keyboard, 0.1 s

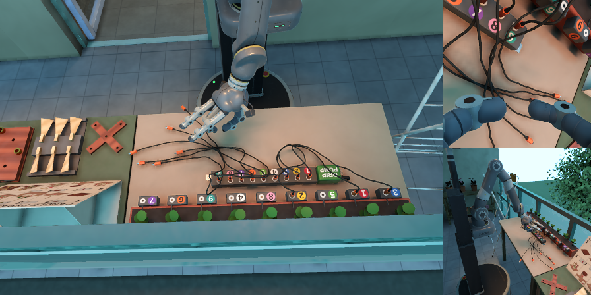R -64 853 453, -36 83 -42, -77 -52 -37, 23, tips 0 -24 158, 30 125 157, 0 22 160, -30 125 157. Base. Camera 1009, -6 91 41, 100 7 0

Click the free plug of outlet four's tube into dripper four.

> a22 f1 w7 i1 q1 l1
